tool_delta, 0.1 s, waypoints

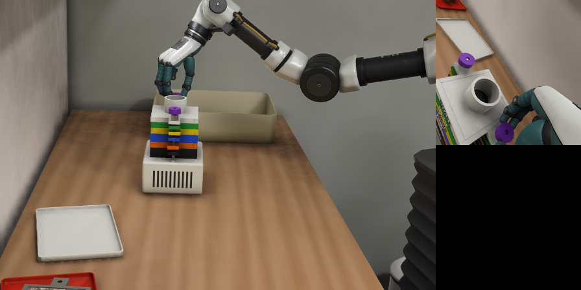R -82 417 1737, 0 100 1, -84 0 -55, 23, tips 15 28 124, 24 67 126, 6 66 126, -10 40 66, -21 39 60. Base. Camera 623, 1 30 95, 100 -5 0

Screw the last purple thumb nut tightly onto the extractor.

R501500500499501519484t501507498i499495498m500496498r500500498l500500500 B500500500
